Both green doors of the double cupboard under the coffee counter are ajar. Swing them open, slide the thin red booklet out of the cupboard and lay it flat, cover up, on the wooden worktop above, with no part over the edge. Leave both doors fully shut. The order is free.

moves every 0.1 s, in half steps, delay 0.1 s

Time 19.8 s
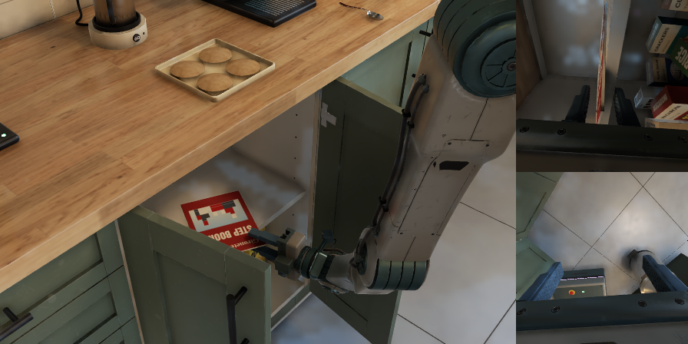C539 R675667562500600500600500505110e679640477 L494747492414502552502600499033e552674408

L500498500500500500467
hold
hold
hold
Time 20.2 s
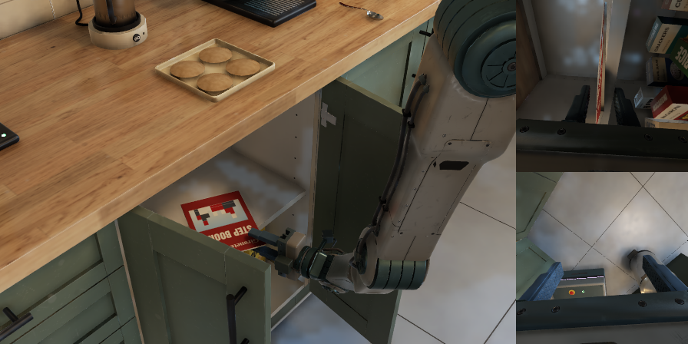C539 R675667562500600500600500504110e679640477 L494747492414502552502600499031e552674408

hold
hold
L505494491
L513482479
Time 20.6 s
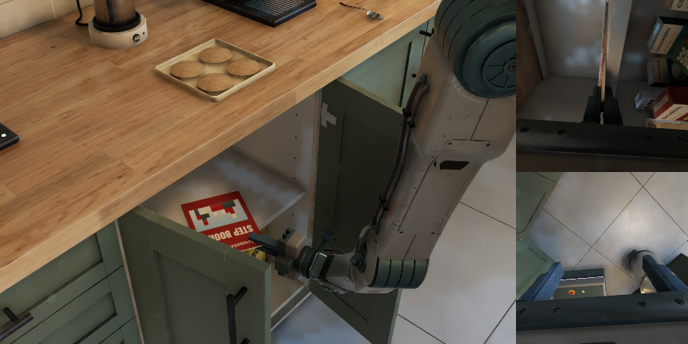C539 R675667562500600500600500504110e679640477 L494746492414501552501600499004e552674409

L523470460499502498500
L531460444500504500500
L539452426501508502500
L548448411501510502500
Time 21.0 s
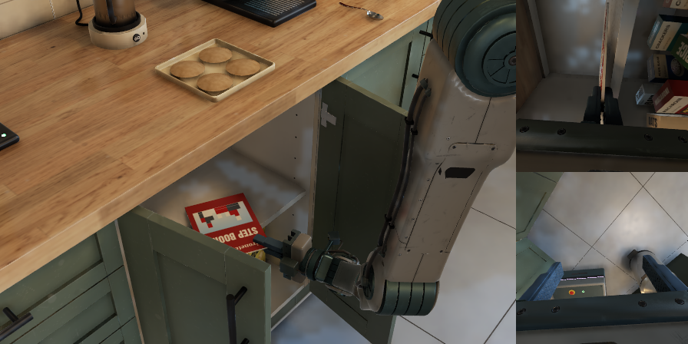C539 R675667562500600500600500505110e679640477 L497743487415503552502600498003e553675397

L554442398503510503500
L556436393503508503500
L553430392504506505500
L550426395505504507500
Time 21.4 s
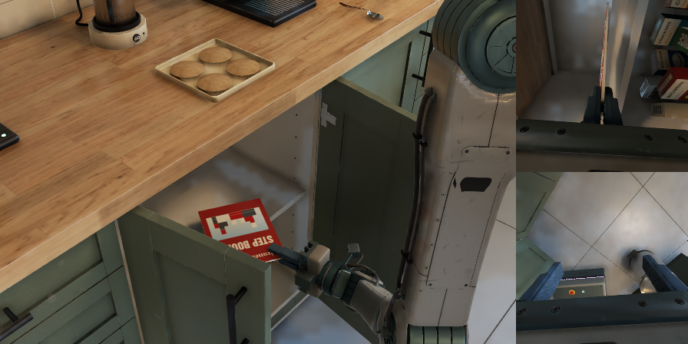C539 R675667562500600500600500504110e679640477 L506733469418502557502600499003e556673373

L548422396505504507500
L546420397506502509500
L546418397506502509500
L545416398506500509500
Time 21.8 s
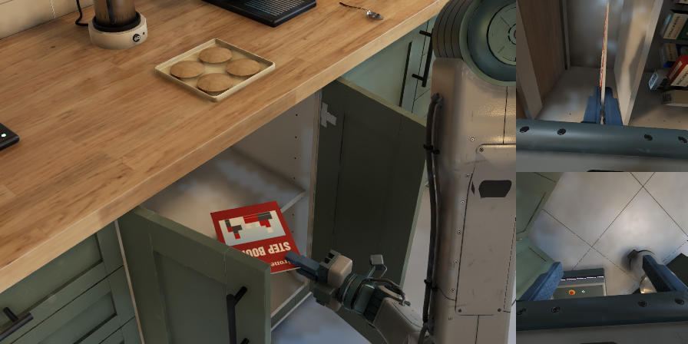C539 R675667562500600500600500504110e679640477 L514721452419498559498600501003e561667351

L545414399507500508500
L544414400507500508500
L542418403507500508500
L538422409506500509500
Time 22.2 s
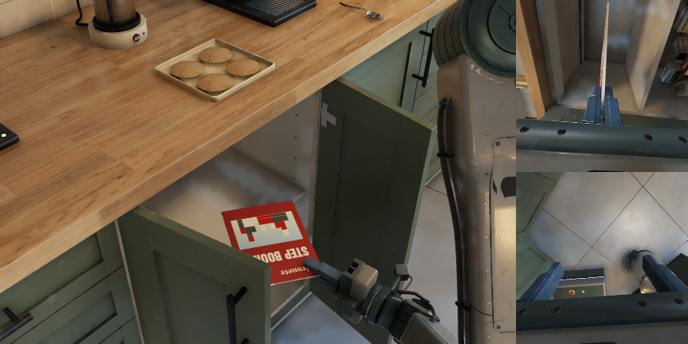C539 R675667562500600500600500505110e679640477 L522707436419493559495600504003e568657334

L533434422505500507500
L525448440504500505500
L516466461
L509482479502500504500
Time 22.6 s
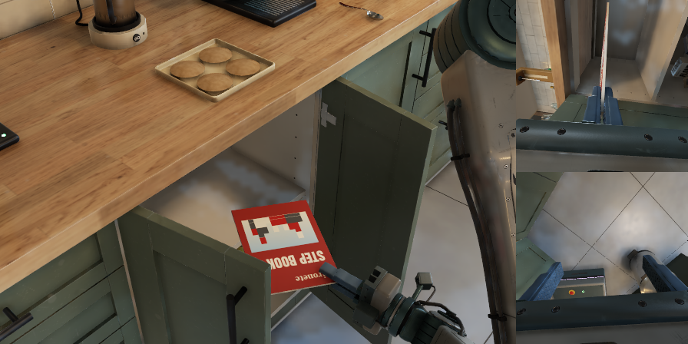C539 R675667562500600500600500504110e679640477 L527697423420490558492599506003e575646322

hold
hold
hold
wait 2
L499498498
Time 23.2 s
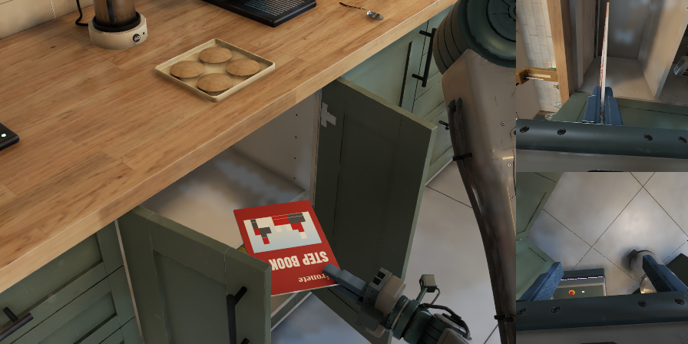C539 R675667562500600500600500505110e679640477 L528696422420488558490599506003e576644320

L499500498
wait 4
R501492497 L499492498
R501482497e500484500 L499482498e500486500
R499468498e500470500 L499468498e500472500
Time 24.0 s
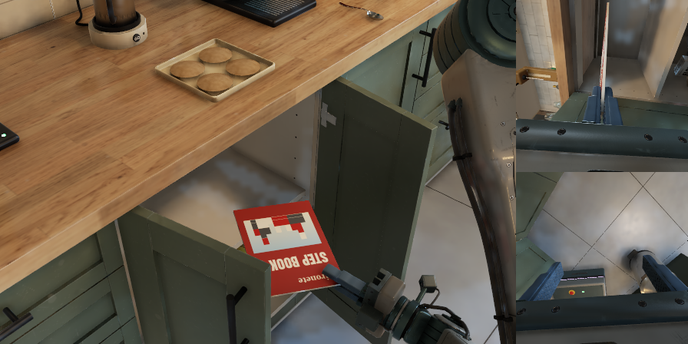C539 R675667562500600500600500505110e679640477 L527696422420488558490599506003e576644320

R499454498e500454500 L499456498e501458502
R499444498e501446502 L499446498e500450500
R499432498e502442504 L499434498e501442497
R500432500e502440504 L500432500e503442497
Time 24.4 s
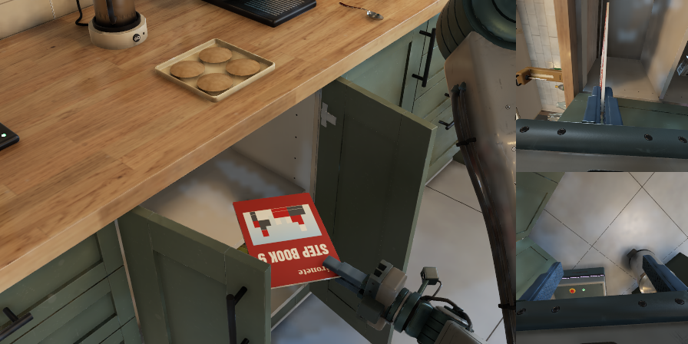C539 R675660562500600500600500504110e679634477 L527690422420488558490599506003e576638320

R501436497e501442502 L502436499e504444498
R501442497e500444500 L501440497e502446499
R501446497e500446500 L501446497e501448502
R499444498e500446500 L499444498e500448500
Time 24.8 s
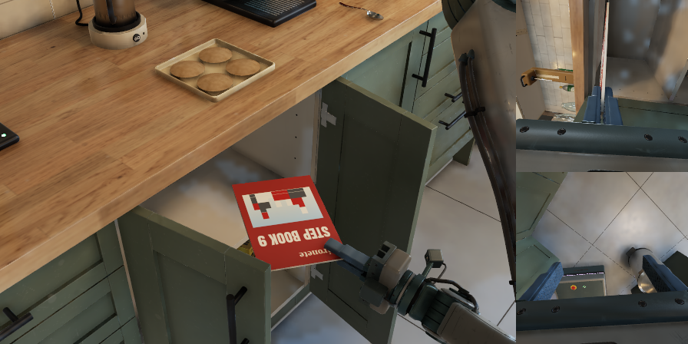C539 R675650562500600500600500505110e679625477 L527679422420488558490599506003e576628320

R499446498e500446500 L499448498e499450503
R499444498e500446500 L499444498e501448502
R499446498e500446500 L499446498e501448502
R501444497e500446500 L499444498e501448502
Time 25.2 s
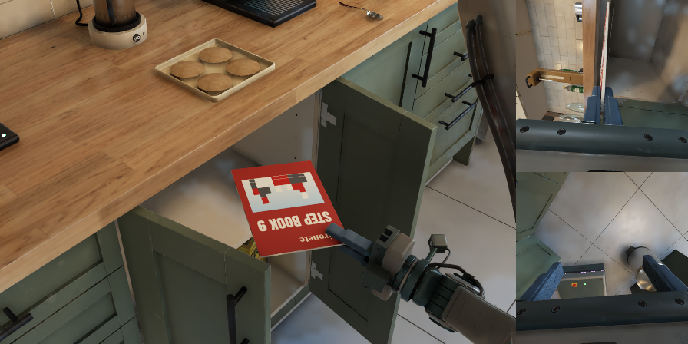C539 R675641562500600500600500504110e679616477 L527671422420488558490599506003e576619320

R501442497e500446500 L499444498e501448502
R501444497e500446500 L499446498e501448502
R499446498e500446500 L501446497e501448502
R499444498e500446500 L501446497e501448502
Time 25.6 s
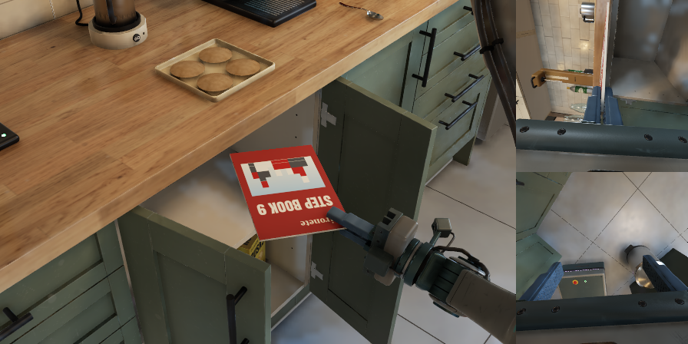C539 R676632562500600500600500505110e679607477 L527662422420488558490599506003e576611320

R499444498e500446500 L502444499e501448502
R501444497e500446500 L500444500e501448502
R501444497e500446500 L500444500e501448502
R501446497e500446500 L499446498e499448503
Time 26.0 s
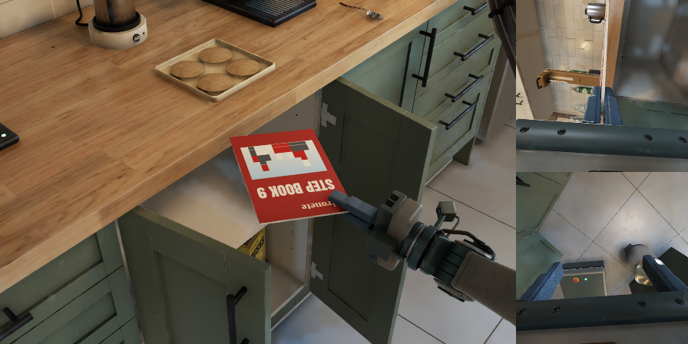C539 R675624562500600500600500504110e679598477 L527653422420488558490599506003e576602320

R499450498e500446500 L499452498e500450504
R499460498e501452497 L499462498e499458507
R499474498e499468498 L499474498e499472507
hold
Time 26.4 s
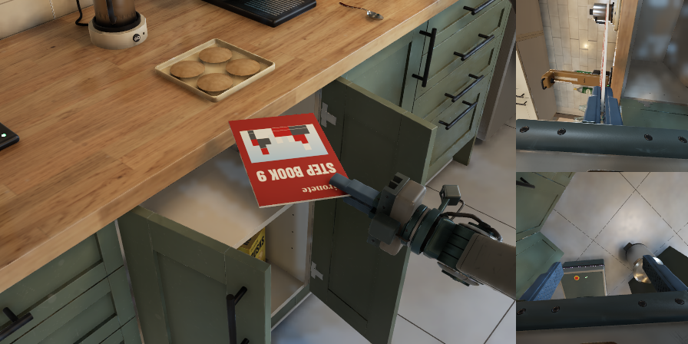C539 R676616562500600500600500505110e679590477 L527645422420488558490599506003e576593320

hold
hold
L474494506500498500500
L448492515499498498500
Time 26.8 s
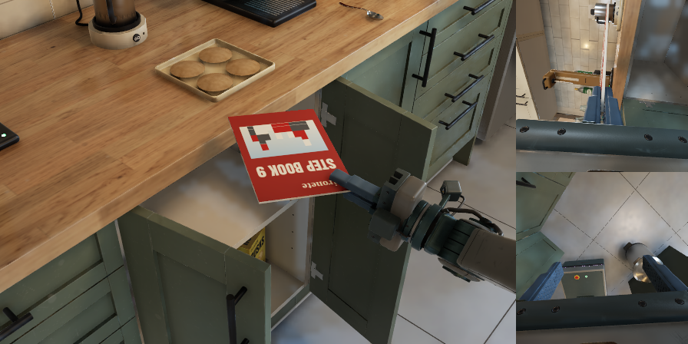C539 R675615562500600500600500504110e679588477 L527644422420488558490599506003e576592321

L409490526498496496500
L384488534498494494500
L370488540498494494500
L364488542498494494500
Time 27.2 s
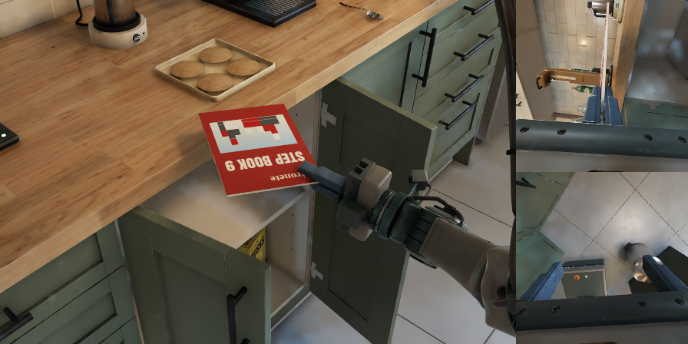C539 R676614562500600500600500504110e679588477 L513643426418491557492600505003e563594322

L364490542498494494500
L368492543498492494500
L377498542498492494500
L387506542496490495500
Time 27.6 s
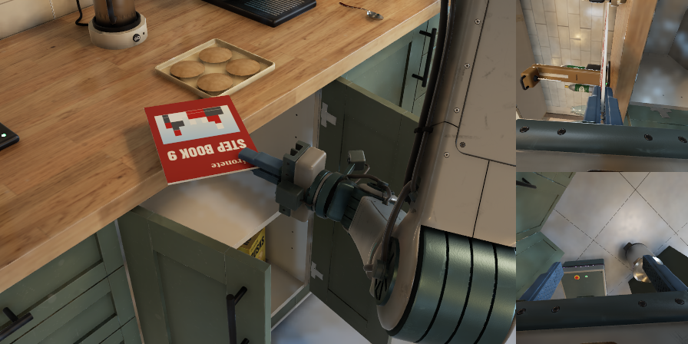C539 R675614562500600500600500505110e679588477 L491642434416495554496600503003e538595327

L405518537496490495500
L425526533498490496500
L451532522
L471530514499496498540
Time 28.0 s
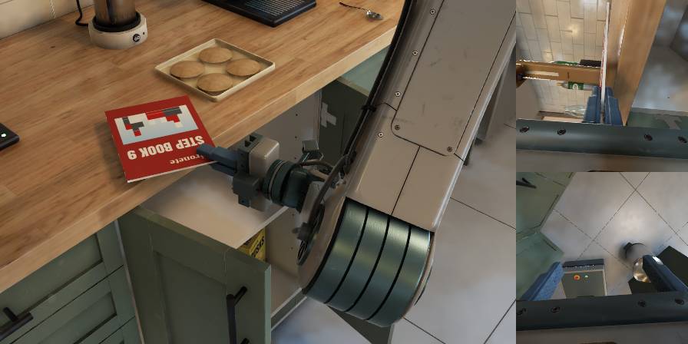C539 R675614562500600500600500505110e679588477 L475645440413498549498600501003e523596336

L489522505499498498540
L498510501500500500540
L502502499500500500540
L502498499500500500540
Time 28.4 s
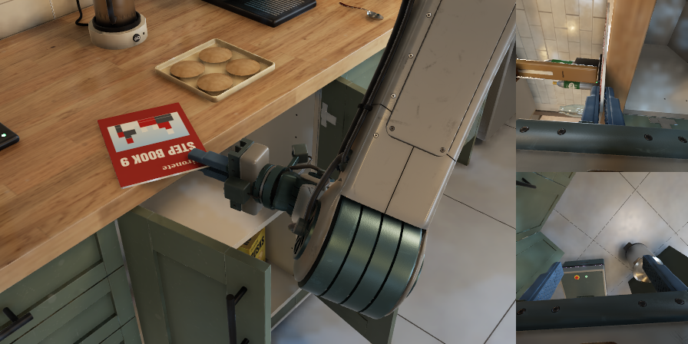C539 R675614562500600500600500504110e679588477 L472649441413499548499600501018e522598340

L502496499500500500540
L501496497500500500534
hold
hold
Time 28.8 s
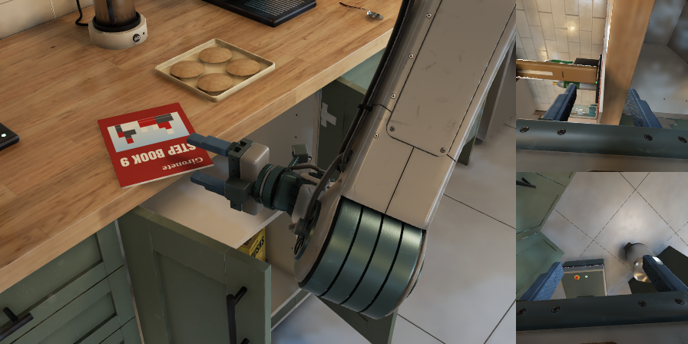C539 R675614562500600500600500504110e679588477 L472649442413499548499600501077e522598340

hold
L502498499500500500533
L502498499498500496500
L504500498494500491500
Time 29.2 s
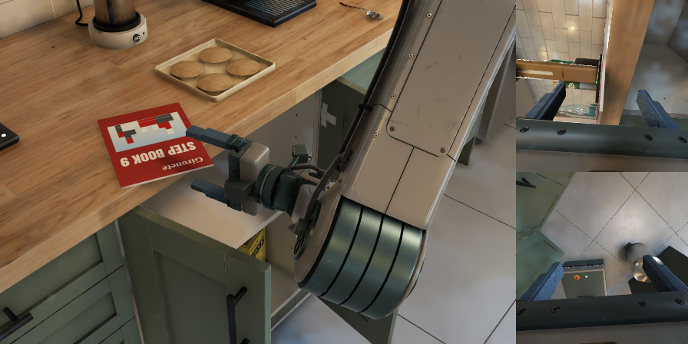C539 R675614562500600500600500505110e679588477 L472649441413499548499600501109e522598340

L506504498490500480500
L507512495484498472500
L507516495481498464500
L509518496480498461500
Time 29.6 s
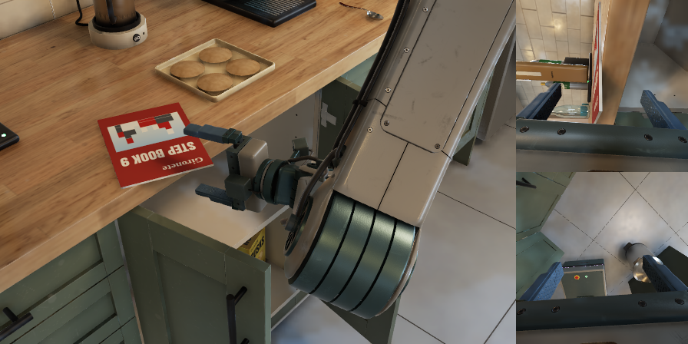C539 R675614562500600500600500505110e679588477 L473651441413512548510599495110e520596339

L509520496479498459500
L509520496479500459500
L509518496477500460500
L509516496477500460500
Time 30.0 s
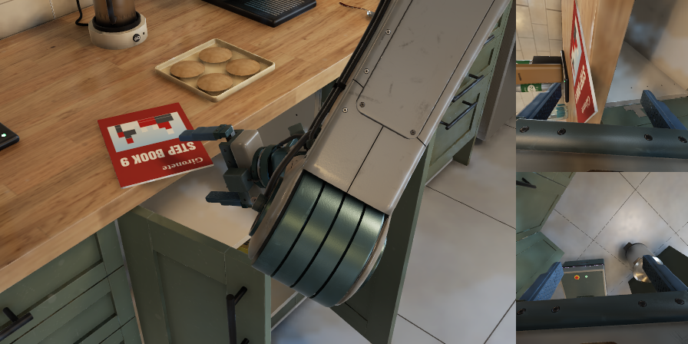C539 R675614562500600500600500505110e679588477 L474654441418537544533593483110e513591338

L509516496478498457500
L509516496479498459500
L507524497486498471500
L505532496491500484500
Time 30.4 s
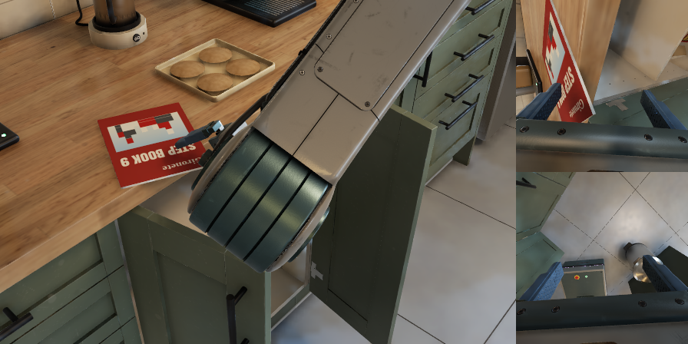C539 R675614562500600500600500505110e679588477 L475657441429560538553580473110e501583341

L505526496
L501516497
L487514505
L469514515
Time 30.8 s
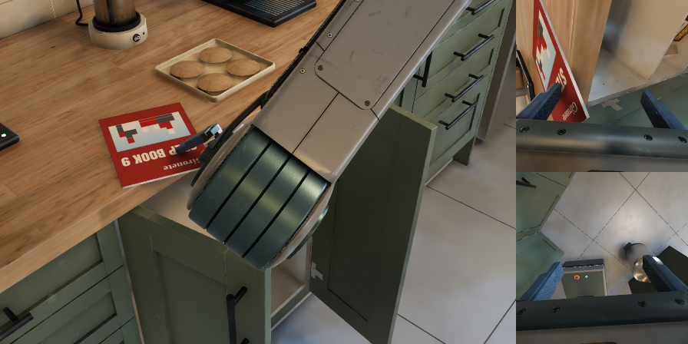C539 R676614562500600500600500505110e679588477 L475660441430562537555579472110e500583342

L454514525
L445514529
L441514530
L440514529
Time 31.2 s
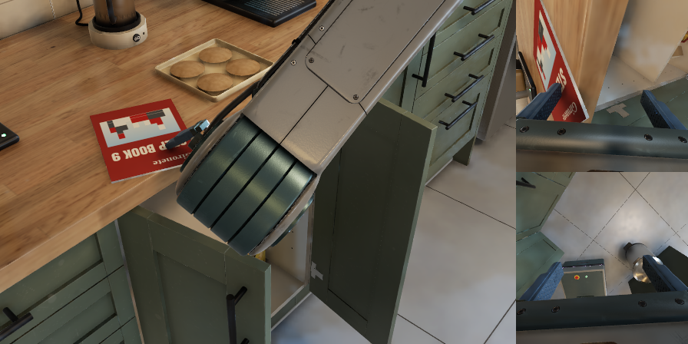C539 R676614562500600500600500504110e679588477 L470660445430561537554579472110e497583345

L444514527
L449514523
L464514517
hold
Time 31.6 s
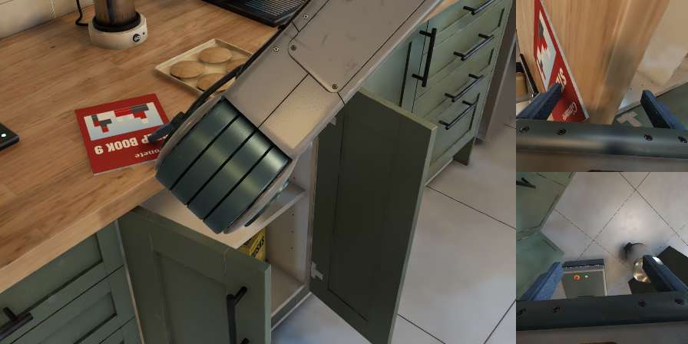C539 R676614562500600500600500505110e679588477 L463660449430561537554579472110e492581350

L487514501
hold
hold
hold
L493500499
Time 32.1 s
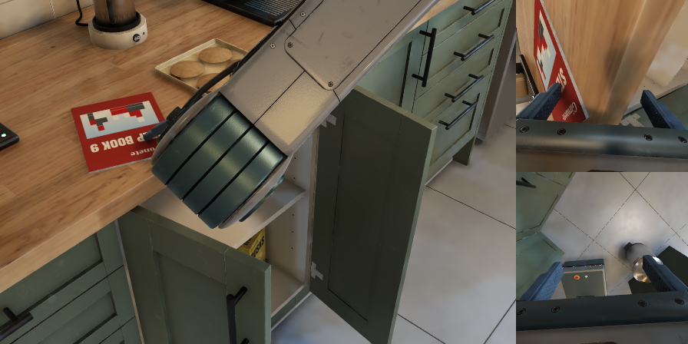C539 R676614562500600500600500505110e679588477 L461660450430561537554579472110e491581352

L496484495
L521462483495498493500
L551442466494496496460
L575432446488490496460
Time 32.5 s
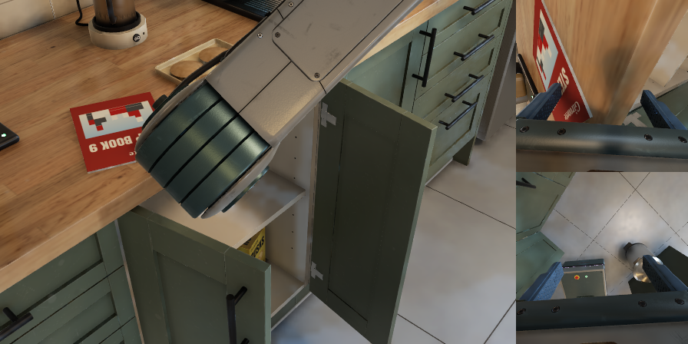C539 R675614563500600500600500504110e679588477 L460658450431563536556578471110e488577352

L575432430481484497460
L552448410474478493500
L522470394468474491460
L493492377465472488460
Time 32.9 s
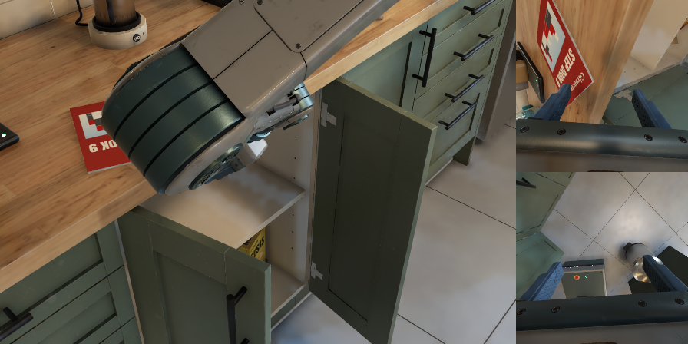C539 R676614562500600500600500504110e679588477 L472648440431568526560573468074e483568350

L478506366465470484460
L474518362466470481460
L479528364468470479460
L486546381472474479460
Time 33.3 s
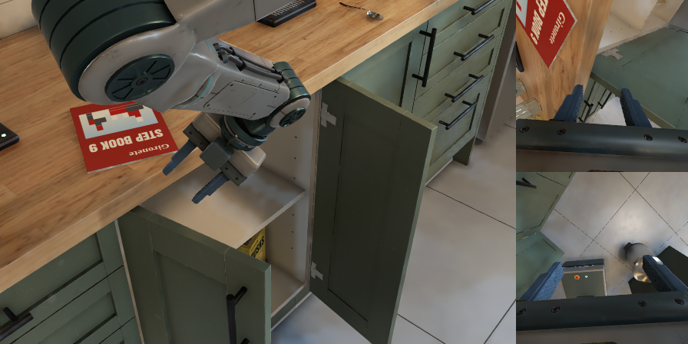C539 R675614562500600500600500505110e679588477 L470648419435576501571561465040e471549357

L492562402480478482500
L498572436488486487500
L506570467
L512556493500500496500
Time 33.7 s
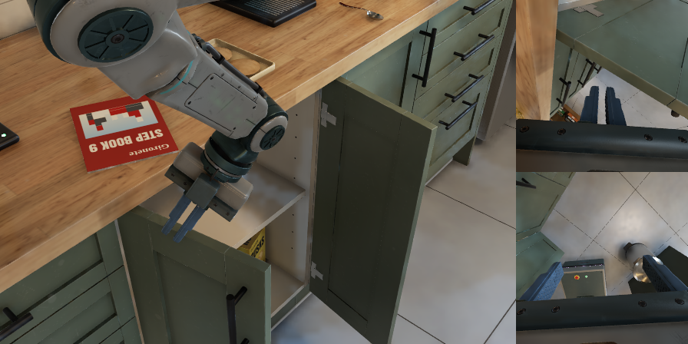C539 R675615563500600500600500505110e679588477 L468657403444581483581549468000e471546356

L519538510503502497500
L526522526506506498500
L533512538509508496500
L543506554512512493500
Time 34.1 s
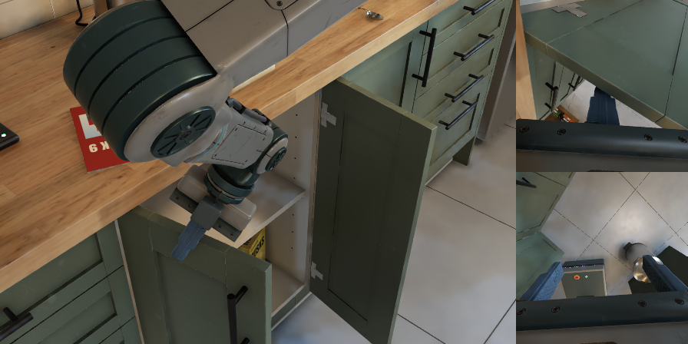C539 R675614562500600500600500504110e679588477 L470665403446583484582547468000e480560347

L554500569516516491500
L561500585517522489500
L565500601519526488500
L558502615520528496500
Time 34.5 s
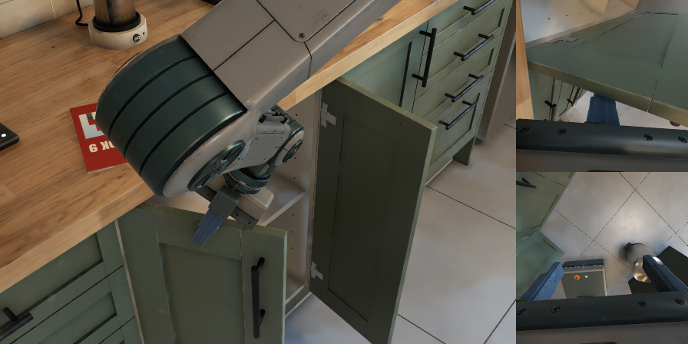C539 R675614562500600500600500505110e679588477 L478667413449586494582546465000e486567345

L546504619523528508500
L530508617525526520500
L516510608527526528500
L499514598525526531500
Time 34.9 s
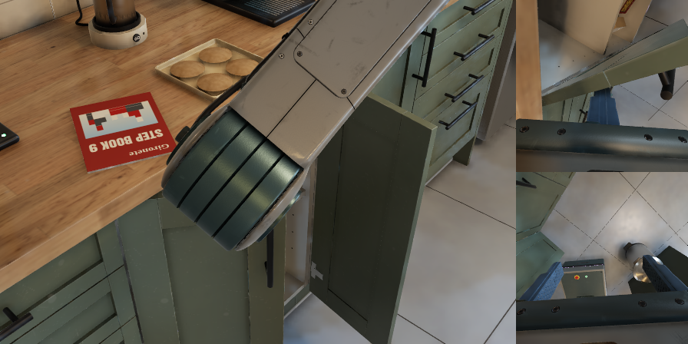C539 R675614562500600500600500505110e679588477 L486668432449585513575551458000e498583345

L486516588525528531500
L475518577523528530500
L469516567521526526500
L467514557520524522500
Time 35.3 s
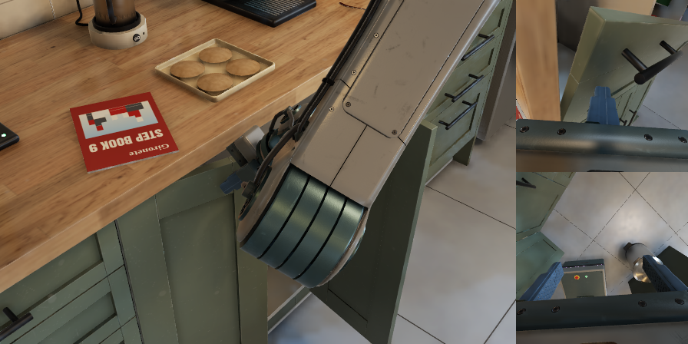C539 R675614562500600500600500504110e679588477 L484670448439572532558569456000e511596347

L468510548516520519500
L469508541515518516500
L473504535514514514500
L481502523510510509500
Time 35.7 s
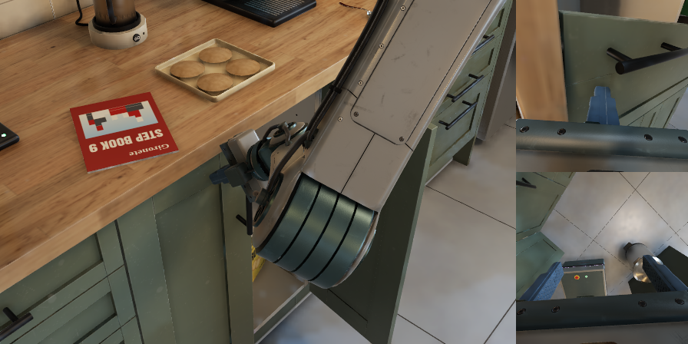C539 R675614562500600500600500504110e679588477 L480673457436562545546578457000e513599350

hold
hold
L500496500
hold
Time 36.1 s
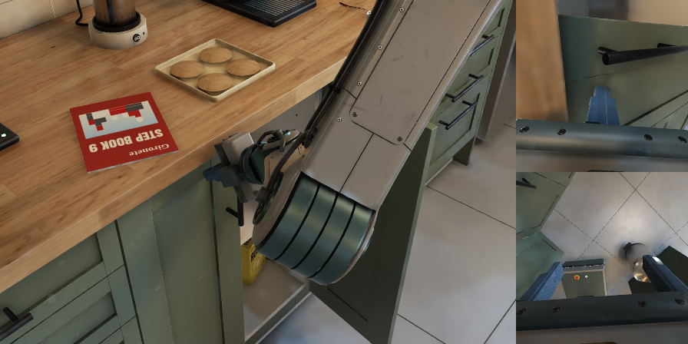C539 R675614562500600500600500505110e679588477 L476674460436556552539582459000e513600351

L502496499
hold
hold
L503496497
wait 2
L502496499
